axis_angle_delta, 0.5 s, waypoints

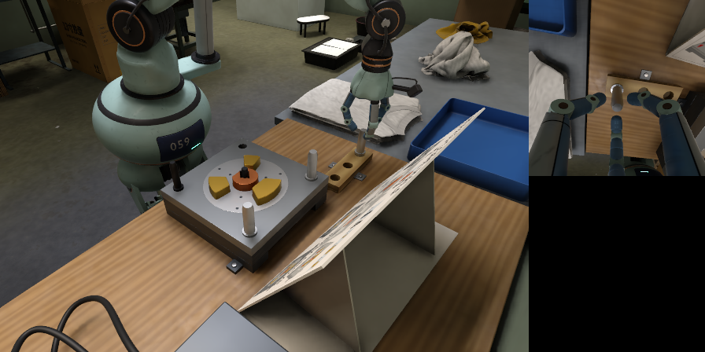R 443 280 96, 0 0 -100, -23 -97 0, 36, tips 0 -26 146, 22 13 146, -23 13 146. Base. Camera 818 -380 533, -58 52 -62, 68 73 -3

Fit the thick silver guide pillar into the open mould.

position: 0.0 -0.1 -2.6; rotation: 0.17 -0.94 -0.29 0.1; gripper: 2.2; thumb: 0.0 0.8 0.0; index: -0.7 -0.4 0.0; middle: 0.5 -0.3 0.0
base: 0.0 0.0 0.0
